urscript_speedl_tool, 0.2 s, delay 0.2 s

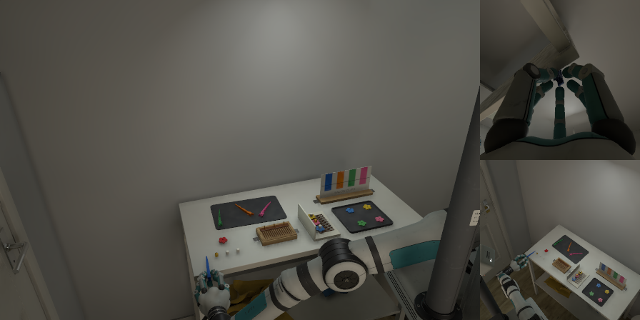R -144 926 925, -23 4 97, 1 -100 4, 26, tips 0 -20 146, 20 -7 147, 12 17 147, -13 17 147, -20 -7 147. Base. Camera 1733, -2 46 89, 100 4 0

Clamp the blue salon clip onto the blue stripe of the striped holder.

speedl(in_tool([0.000, 0.000, 0.000, 0.00, 0.00, 0.00]), a=5)
rq_move(234)
set_thumb([0.000, 0.009, -0.005])
set_index([-0.008, 0.003, -0.008])
set_middle([-0.007, -0.011, -0.008])
set_ring([0.008, -0.015, -0.007])
set_little([0.012, 0.003, -0.008])
set_base([0.000, 0.000, 0.00])
